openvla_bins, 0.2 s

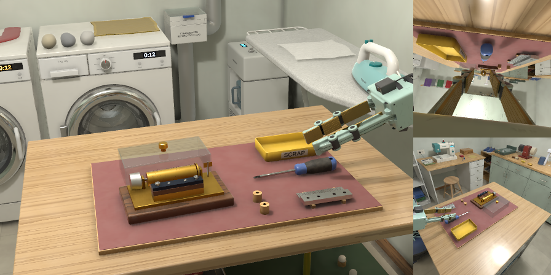R 263 4 1321, -90 44 1, 19 39 -90, 52. Camera 652, -3 -91 -41

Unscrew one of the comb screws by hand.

117 105 112 113 122 116 28
